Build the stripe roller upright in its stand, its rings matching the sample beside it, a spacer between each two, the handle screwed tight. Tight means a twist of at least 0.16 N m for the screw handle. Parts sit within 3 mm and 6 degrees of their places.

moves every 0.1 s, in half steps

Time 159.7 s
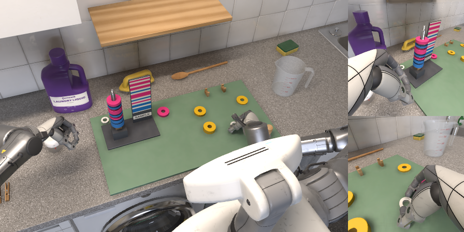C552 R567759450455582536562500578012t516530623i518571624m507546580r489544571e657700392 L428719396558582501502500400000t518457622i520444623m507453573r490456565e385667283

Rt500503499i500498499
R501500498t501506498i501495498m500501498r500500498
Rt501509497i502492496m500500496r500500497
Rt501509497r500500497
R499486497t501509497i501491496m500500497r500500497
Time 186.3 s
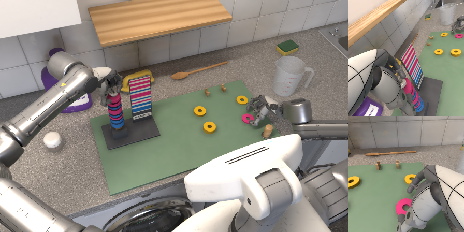C552 R583755458443582499498500600033t514516625i516585626m507547580r489544571e672677379 L455703430521598492459501409023t515477622i517422624m507452580r489456571e399664331

L498492495
L500492496
L501494498
L503496499
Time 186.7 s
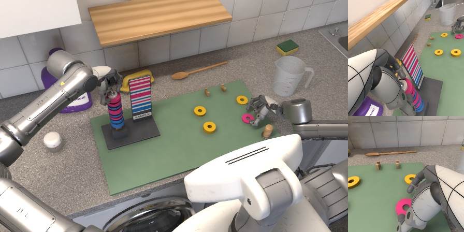C552 R583755458443582499498500600033t514516625i516585626m507547580r489544571e672677379 L455702430521598492459501409023t515477622i517422624m507452580r489456571e399664331

L506498501
L508500502
hold
L502498496
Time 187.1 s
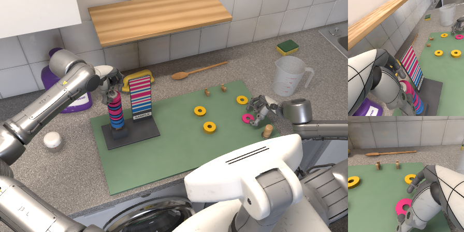C552 R583755458443582499498500600033t514516625i516585626m507547580r489544571e672677379 L457702431521598492459501409023t515477622i517422624m507452580r489456571e399664332

hold
hold
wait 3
L499500497
hold
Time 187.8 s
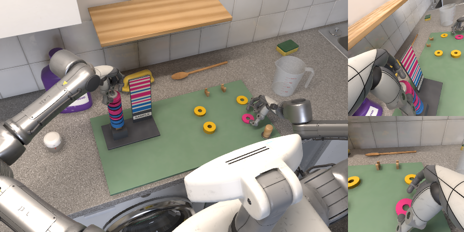C552 R583755458443582499498500600033t514516625i516585626m507547580r489544571e672677379 L457702431521598492459501409023t515477622i517422624m507452580r489456571e399664332

hold
hold
R501512498
R500526500t500502498i500499498e490522511
R500522500t501505497i500495497e494514508 L499498497
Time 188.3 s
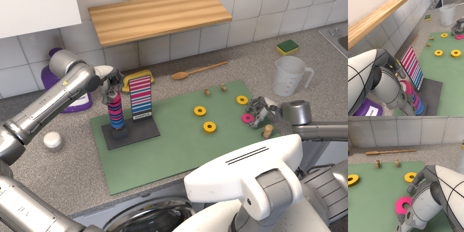C552 R583757458442582499498500600033t514516625i516585626m507547580r489544571e671679380 L457702431521598492459501409023t515477622i517422624m507452580r489456571e399664332

R499508497500500500500e495508506 Le503496504
Ri501496499e499504502
Ri500495500
Rt500502500
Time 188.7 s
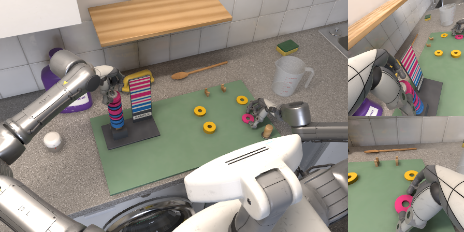C552 R583759458443582499498500600026t515521622i517579623m507547580r489544571e671680380 L457702431520598492459501409023t515477622i517422624m507452580r489456571e399663332

Ri500495500
Rt500499500i500499500
Rt500502500i501496499m500500498r500500499
Rt500506499i501494498m500500496r500500497 L501496494
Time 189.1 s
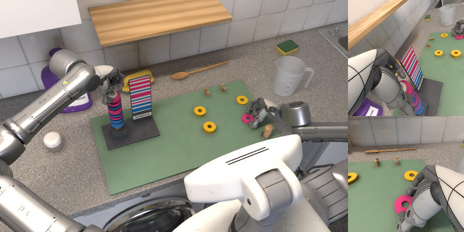C552 R583759458443582499498500600025t515520622i517576624m507547580r489544571e671680380 L457702431521598492459501409023t515477622i517422624m507452580r489456571e399663332

Rt500507499i501493498 L511484476
R499494497t500509498i501491497m500500497r500500497 L513474458
R499492497t500509499m500500497r500500497 L476480447498496499500
R500486496t500509499m500500497r500500497 L432496444497494496500
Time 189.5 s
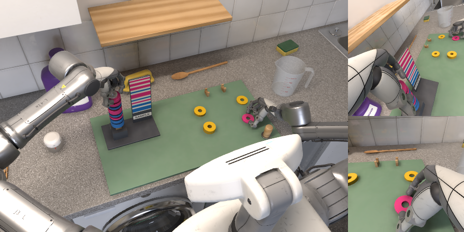C552 R583759459442582499498500600024t515521622i517575623m507547575r489544567e671679380 L457698424520598492460501408023t515476622i517422624m507452580r489456571e396661326

R494470495t500508499m500500497r500501497 L404510446497494496500e469498430
R483454494t500508498m500500497r500501497 L397516452497494496500
R459444489500502500500 L397516456497494496500
R433442482t500508498m500500497r500501497 L402516459497494496500
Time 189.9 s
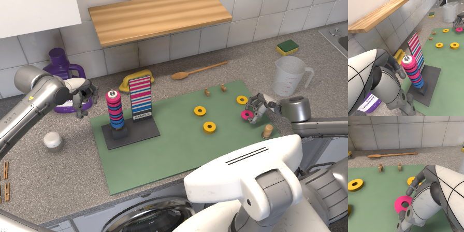C552 R579751458442582499499500600023t515522622i517575623m507547572r489545563e670673381 L436701414523597492465501406023t515477622i517422624m507452580r489456571e390662311

R414442477500504500500 L419512466498494499500
R406446474t500508498m500501497r500501498 L439510474498496499500
R404450473501504498500 L467504485
R404448475501504498500
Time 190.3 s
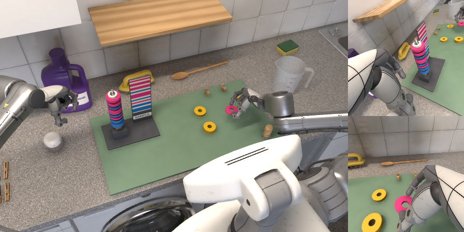C552 R560739453443582501501500600023t515522622i517575623m507548568r489546561e665674389 L423703409525597492468501405023t515477622i517422624m507452580r489456571e388663303

R404450475500504500500e450524556 L501498498
R405450476500504500500
R403448476500504500500
R402448474500504500500
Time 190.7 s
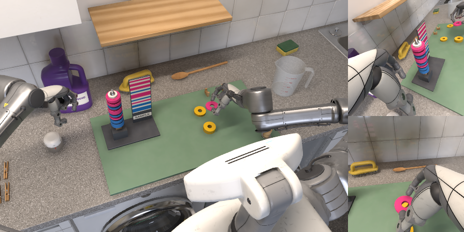C552 R539729449443582502505500600023t515522622i517575623m507548568r489546561e653679401 L423703409525597492468500405023t515477622i517422624m507452580r489456571e388662303

R404448475500504500500e415520564
R404450475500504500500e404514563
R404448475500504500500e401508560
R405448475500504500500
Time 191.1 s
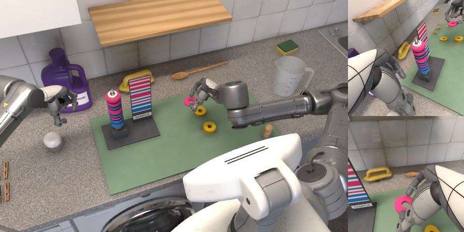C552 R518718444443582504508501600023t515522622i517575623m507548568r489546561e634683414 L422703409525597492468500405023t515477622i517422624m507452580r489456571e388662303

R405450476502504501500
R405450476502504501500
R406448474500504500500e384488536
R406448474500504500500e384476530
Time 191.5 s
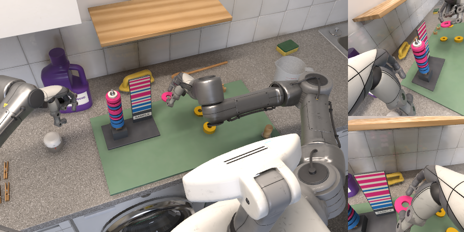C552 R498708439443582506511500599023t515522622i517575623m507548568r489546561e611682423 L422703409525597492468500405023t515477622i517422624m507452580r489456571e388662303

R404448473500504500500e382476522
R405448476500504500500e383474514
R405448476502504501500e385472506
R406452478502504501500e388472498
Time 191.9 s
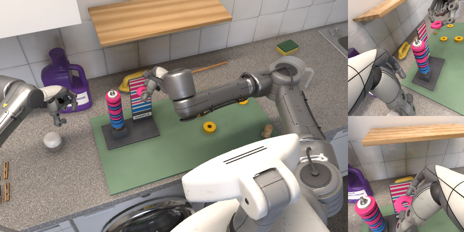C552 R477697435443582507514500599023t515522622i517575623m507548568r489546561e586676427 L422703409525597492468500405023t515477622i517422624m507452580r489456571e388662303

R403466485500504500500e387474491
R402482496500504500500e397486485
R419496504502504501500e417496483
R443504509e442500486
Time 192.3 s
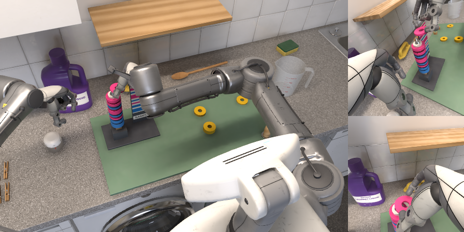C552 R456693434444583509516500599023t515522622i517575623m507548568r489546561e565672424 L422703409525597492468500405023t515477622i517422624m507452580r489456571e388662303

R474506508501502503500
R496500505
hold
hold
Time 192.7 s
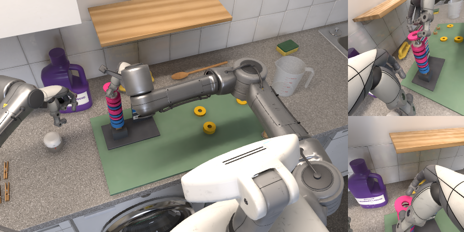C552 R452694435444582510517500598023t515522622i517575623m507548568r489546561e561672423 L422703409525597492468500405023t515477622i517422624m507452580r489456571e388662303

hold
R503500499
R504500500
R506500501 L506498501
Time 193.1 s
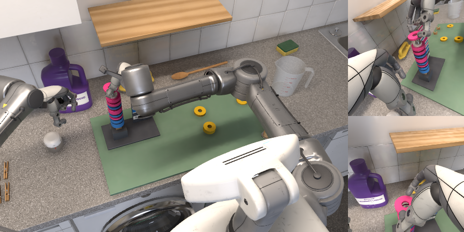C552 R452694435444582510517500598023t515522622i517575623m507548568r489546561e562672423 L422703409525597492468500405023t515477622i517422624m507452580r489456571e388662303

hold
hold
hold
hold
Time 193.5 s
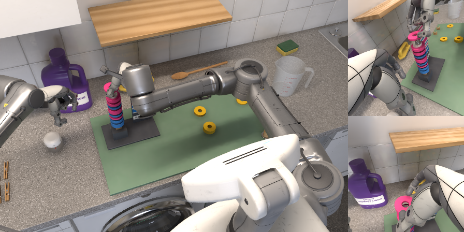C552 R453694435444582510517500598023t515522622i517575623m507548568r489546561e562672423 L423703410525597492468500405023t515477622i517422624m507452580r489456571e388662303

R505502498506500501500
R505506498513500501500
R505510498
R504514497
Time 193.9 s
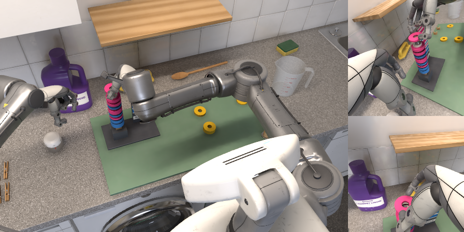C552 R453696435443581514517495598023t515522622i517575623m507548568r489546561e562674423 L423703410525597492468500405023t515477622i517422624m507452580r489456571e388662303

R504514497502500501500
R503514499
R503512499
R503510499
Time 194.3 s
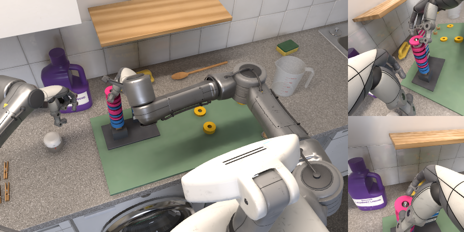C552 R453699435443581515517494598023t515522622i517575623m507548568r489546561e562676423 L423703410525597492468500405023t515477622i517422624m507452580r489456571e388662303

R504506497
R504506497t500506499i501494499
Rt500502500i500498500
R503502499t500499500i500501500
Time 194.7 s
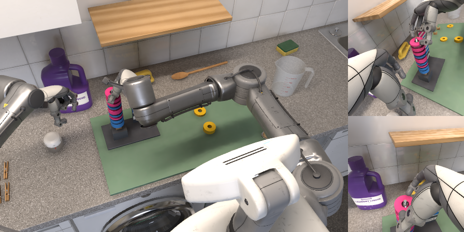C552 R453701435443581515517494598023t515522622i517575624m507548568r489546561e562677423 L423703409525597492468500405023t515477622i517422624m507452580r489456571e388662303

hold
Rt500498500i500501500 L503498499
Ri500502500
Rt499497501i499504500
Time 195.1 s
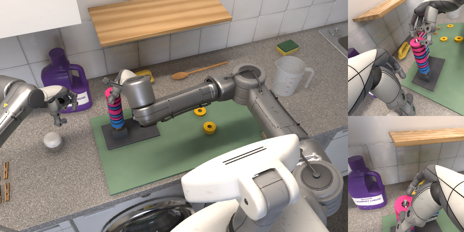C552 R453701435443581515517494598026t515520622i517576623m507548568r489546561e562677423 L422703410525597492468500405023t515477622i517422624m507452580r489456571e388662303

Rt499494504i499509502m500499504r500499503
Rt499496503m500499507r500499506
Rm500498508r500499506
Rm500500507r500499506
